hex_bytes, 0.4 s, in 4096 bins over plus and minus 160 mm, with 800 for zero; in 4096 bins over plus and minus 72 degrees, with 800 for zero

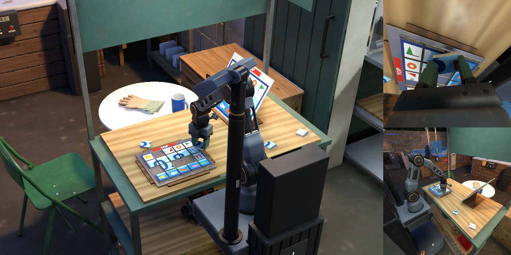R 33 1330 1794, 1 100 0, 86 -1 -52, 45. Base. Camera 1419, 0 57 82, 100 1 0

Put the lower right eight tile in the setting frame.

5F275882B7FE8014499DD800800800
